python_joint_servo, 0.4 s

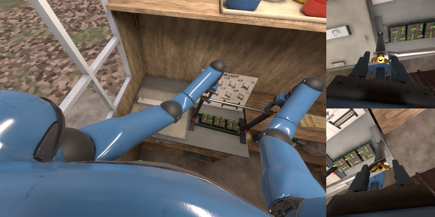R joints 28 47 61 0 -108 168, 613 -500 326, 0 0 -100, -28 -96 0, 56. L joints -31 51 53 0 -105 -168, 615 -102 327, 0 0 -100, -31 -95 0, 51. Torso joints 842. Base. Camera 95 18 952, 49 14 -86, 27 -96 0
right.servo_j([0.490, 0.821, 1.069, 0.000, -1.888, 2.933])
right.gripper.move(0.056)
left.servo_j([-0.536, 0.892, 0.934, -0.002, -1.827, -2.924])
left.gripper.move(0.051)
torso.move(0.842)
base.move(0.000, 0.000, 0.000)

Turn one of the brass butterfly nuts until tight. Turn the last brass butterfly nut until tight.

right.servo_j([0.488, 0.821, 1.069, -0.001, -1.887, 2.823])
right.gripper.move(0.052)
left.servo_j([-0.536, 0.889, 0.938, -0.001, -1.829, -2.819])
left.gripper.move(0.052)
